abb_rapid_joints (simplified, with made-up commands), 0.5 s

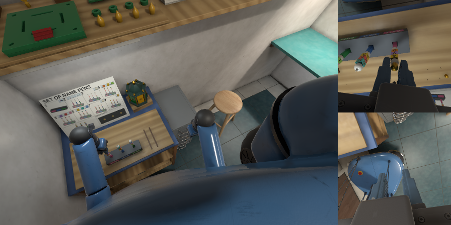R joints 9 -21 134 1 -108 -9, 312 -250 199, 10 0 -100, 0 -100 0, 28. L joints 2 -4 114 0 -111 164, 402 227 171, -1 0 -100, 24 97 0, 17. Torso joints 768. Base. Camera 92 -24 927, 47 -18 -87, -35 -94 0
T_ROB_R: MoveAbsJ [9.3,-20.8,134.0,1.0,-107.7,-8.8], v10, fine, tool0;
T_ROB_R: g_MoveTo 27.7;
T_ROB_L: MoveAbsJ [2.1,-3.8,114.5,0.2,-111.0,163.9], v10, fine, tool0;
T_ROB_L: g_MoveTo 16.8;
Set_torso [767.8];
Set_base [0.0,0.0,0.0];

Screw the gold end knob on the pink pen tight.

T_ROB_L: MoveAbsJ [2.2,-3.9,114.6,0.2,-110.9,167.4], v10, fine, tool0;
T_ROB_L: g_MoveTo 9.9;
Set_base [-0.1,0.1,0.0];
